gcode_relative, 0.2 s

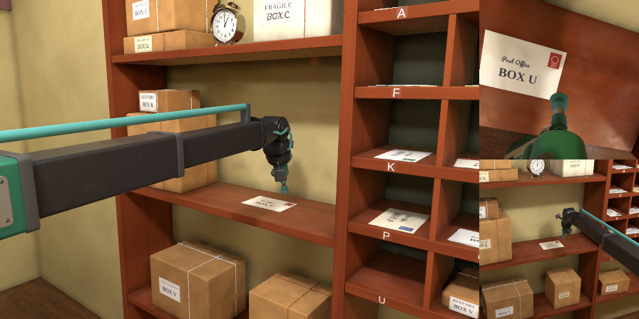R 741 796 1018, 22 24 -95, 94 -30 14, 40. Camera 512 -252 1314, 9 98 -19, 100 -10 -1

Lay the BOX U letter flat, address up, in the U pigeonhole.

G91 G1 X-0.9 Y12.5 Z-0.6 A-1.4 B1.3 C0.8 S40.0
